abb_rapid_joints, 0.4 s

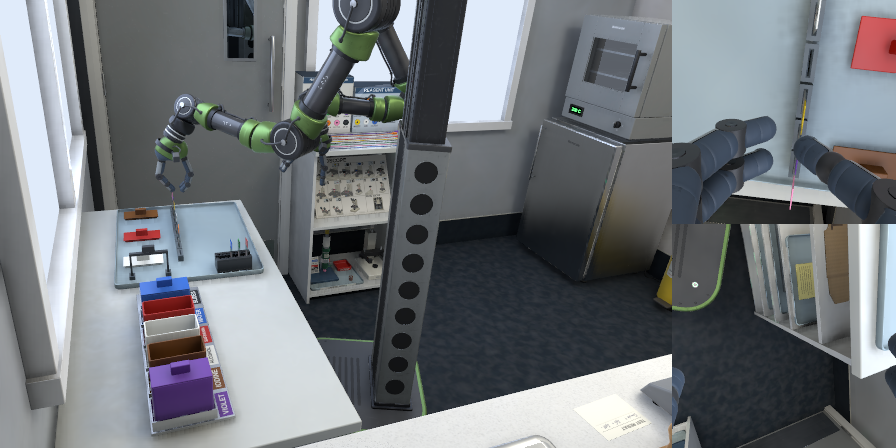R joints -12 -40 135 0 -112 -9, 225 -175 128, 35 18 -92, 87 31 39, 126, tips 0 -75 146, 12 74 147, -12 74 147. L joints -27 21 78 -26 -75 -131, 587 5 129, -8 -2 -100, 93 35 -8, 12, tips 0 15 145, 12 -14 147, -12 -14 146. Torso joints 758. Base. Camera 136 1503 746, -2 -90 -43, -100 -1 7
T_ROB_R: MoveAbsJ [-12.2,-40.5,135.3,0.2,-112.0,-8.7], vmax, fine, tool0;
T_ROB_R: g_MoveTo 126.1;
T_ROB_R: Set_thumb [0.0,-74.9,145.6];
T_ROB_R: Set_index [11.5,73.7,146.7];
T_ROB_R: Set_middle [-11.5,73.7,146.7];
T_ROB_L: MoveAbsJ [-27.2,21.1,77.7,-26.5,-75.0,-131.0], vmax, fine, tool0;
T_ROB_L: g_MoveTo 11.7;
T_ROB_L: Set_thumb [0.0,15.0,145.3];
T_ROB_L: Set_index [11.5,-13.7,146.8];
T_ROB_L: Set_middle [-11.5,-13.9,146.2];
Set_torso [757.6];
Set_base [0.0,0.0,0.0];

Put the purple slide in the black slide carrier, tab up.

T_ROB_R: MoveAbsJ [-12.3,-40.6,135.4,0.3,-111.9,-8.7], vmax, fine, tool0;
T_ROB_R: Set_index [11.5,73.6,146.8];
T_ROB_R: Set_middle [-11.5,73.6,146.8];
T_ROB_L: MoveAbsJ [-29.1,27.4,64.2,-28.6,-68.6,-125.9], vmax, fine, tool0;
T_ROB_L: g_MoveTo 11.8;
T_ROB_L: Set_thumb [0.0,14.8,145.3];
T_ROB_L: Set_index [11.5,-13.8,146.8];
T_ROB_L: Set_middle [-11.5,-13.6,146.1];
Set_base [0.2,-0.2,0.0];
